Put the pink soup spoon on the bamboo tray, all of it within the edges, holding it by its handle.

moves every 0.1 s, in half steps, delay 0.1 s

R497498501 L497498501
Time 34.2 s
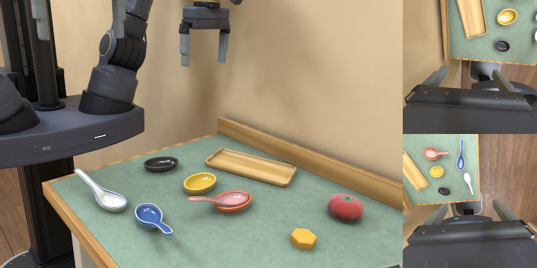C522 R456514384500600500424500435110e384452414 L506533453500600500424500435110e467454519

L497502486500494500500
L497506465500486500500
L498510441500478500500
L497512424500468500500
L498514415500460500500
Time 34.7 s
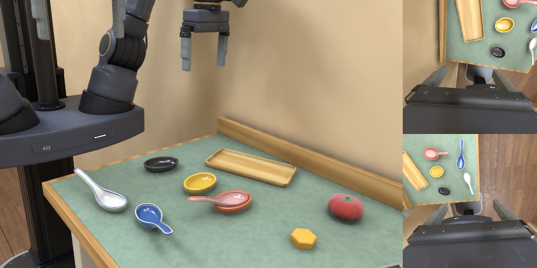C522 R456514384500600500424500435110e384452414 L506535445500600500432500426110e471454514

L497516412498458499500
L495518416498460499500
L495518416498460499500
L498520415500460500500
R499500502 L498520415498462499485
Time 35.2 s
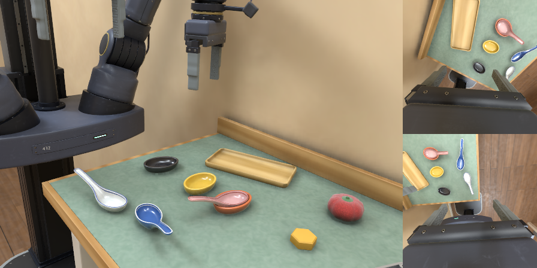C522 R456514384500600500424500435110e383452414 L506540422500600500464500407110e480457495

L496522414498460499500
L496522418498460499470
L498524420500460500500
L499528418498460499460
L498530420498460499473
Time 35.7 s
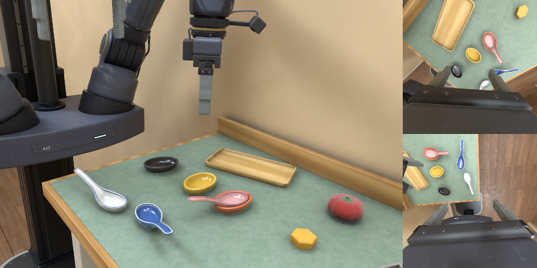C522 R456514384500600500424500435110e384452414 L506546400500600501499501400084e484463473

L496534421498460499473
L496538421498460499500
L499544425498460499500
L499550432500460500500
L498554444500460500500
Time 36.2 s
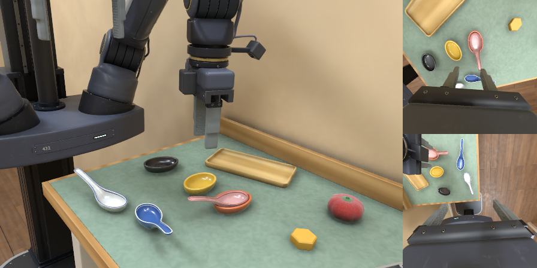C522 R456514384500600500424500435110e383452414 L506556379500600500535500406050e483474453

L499554461498466499500
L498550477498474499500
L499538490498484499500
L499524497
L499514502
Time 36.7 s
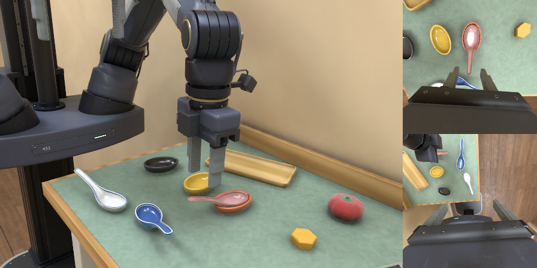C522 R456514384500600500424500435110e383452414 L506569372500600500556500417050e482484442

hold
hold
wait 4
L498496503
hold
hold
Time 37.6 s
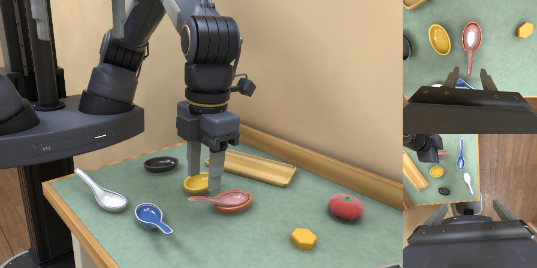C522 R456514384500600500424500435110e383452414 L506570372500600500556500417050e482484442

hold
L501522503
L499546504
L499556504
L501546503
L499536504
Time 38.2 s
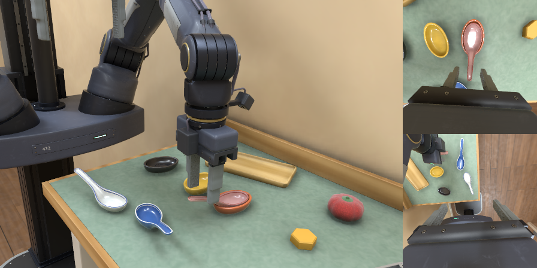C522 R456514384500600500424500435110e383452414 L506577372500600500556500417050e483487440

L498528503
L499512502
hold
hold
L497498501499498502460
